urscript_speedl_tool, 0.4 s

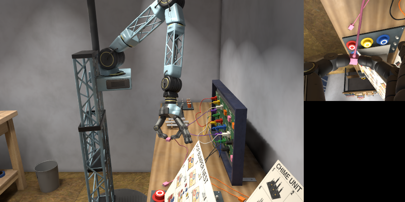R 63 524 1116, -9 91 -40, 94 -5 -33, 14, tips 0 -21 158, 30 100 174, 0 17 159, -30 95 176. Base. Camera 753, -1 28 96, 100 5 0

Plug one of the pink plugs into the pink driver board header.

speedl(in_tool([-0.077, 0.021, -0.176, -0.17, 0.20, -0.46]), a=5)
rq_move(255)
set_thumb([0.000, 0.000, 0.000])
set_index([0.000, -0.004, 0.002])
set_middle([0.000, 0.000, 0.000])
set_ring([0.000, 0.000, 0.000])
set_base([0.000, 0.000, 0.000])
